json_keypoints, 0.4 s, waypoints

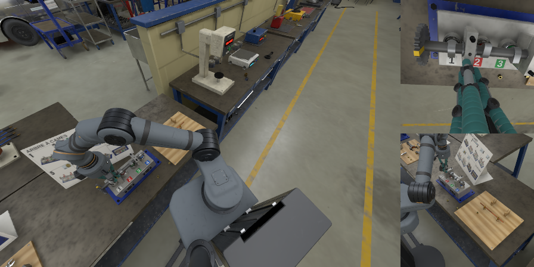R 421 395 146, 0 0 -100, 94 -34 0, 12. Base. Camera 2 132 849, 49 -30 -81, -52 -85 0
{"arm": {"points": [421.4, 395.6, 265.8, 406.2, 400.9, 145.8, 435.9, 390.0, 145.8]}, "base": [0.0, 0.0, 0.000]}

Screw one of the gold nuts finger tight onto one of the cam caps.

{"arm": {"points": [421.4, 394.6, 266.9, 417.7, 404.2, 146.9, 424.4, 385.2, 146.9]}, "base": [-0.1, 0.3, 0.000]}
